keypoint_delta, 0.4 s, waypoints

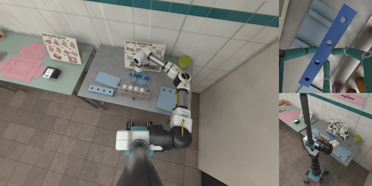R -5 971 553, 0 100 1, -27 1 -96, 31, tips 0 -26 199, 15 12 198, -16 12 198. Base. Head 0 69. Camera 1098, 0 93 36, 100 0 0

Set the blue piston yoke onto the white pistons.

R469419416496500483505499512t500511498i494493498m506493498 B500500500
